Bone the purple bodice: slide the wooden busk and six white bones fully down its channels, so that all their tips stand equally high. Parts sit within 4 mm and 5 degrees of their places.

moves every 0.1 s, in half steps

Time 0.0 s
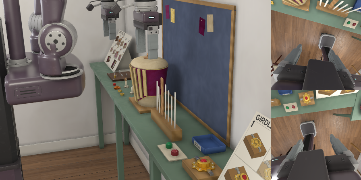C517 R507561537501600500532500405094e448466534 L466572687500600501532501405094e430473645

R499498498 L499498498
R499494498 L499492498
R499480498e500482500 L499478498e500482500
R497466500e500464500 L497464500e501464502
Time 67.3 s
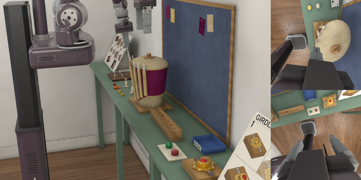C517 R506553604501600500522500402094e447458607 L484602769512599497599488500002e454486743

L512606498
L507572499
L503538500
L498512501
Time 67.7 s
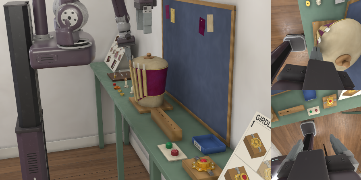C517 R506553604501600500522500402094e447458607 L486618768512599497599488501001e460498748

L498502501
L498502501
hold
L498502501502500499511
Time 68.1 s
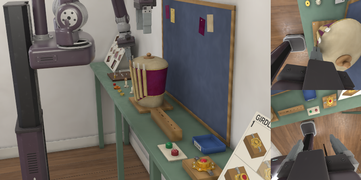C517 R506553604501600500522500402094e447458607 L486618768513599497599488501001e460498749

hold
hold
hold
L497494497
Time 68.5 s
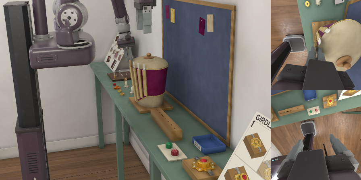C517 R506553605501600500522500403094e447458607 L486619769513599497599487501012e460499749

L496476498
L490454498501500502512
L478436487501494504500
L466430469499486508500
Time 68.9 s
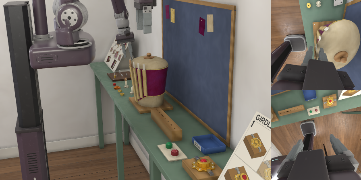C517 R506553605501600500522500402094e447458607 L484611768512599498599488502024e457491745

L454436452499482508500
L445446439501480510500
L443450436499486508500
L446454436500492506500
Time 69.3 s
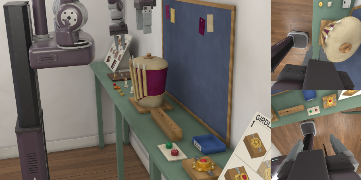C517 R506553604501600500522500402094e447458607 L474598756507600500599493515024e451478735

L453462445
L464470457
L479482476
L492494491
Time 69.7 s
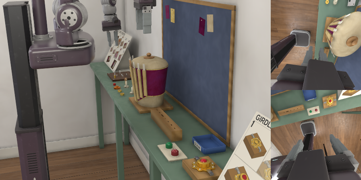C517 R506553604501600500522500402094e447458607 L466592747506600500599494516024e444471727

hold
L500500500498500501500
hold
hold
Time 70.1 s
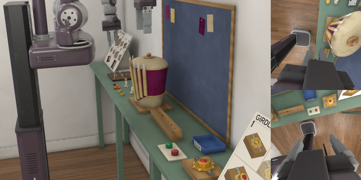C517 R506553604501600500522500402094e447458607 L466592747505600500599495516024e444471728

hold
hold
hold
hold
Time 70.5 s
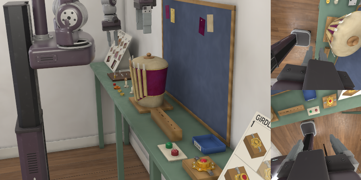C517 R506553604501600500522500402094e447458607 L466592747505600500599495516024e444471728

hold
hold
hold
hold
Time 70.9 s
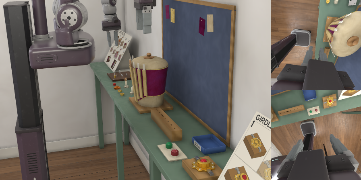C517 R506553604501600500522500402094e447458607 L466592747505600500599495516024e444471728

done
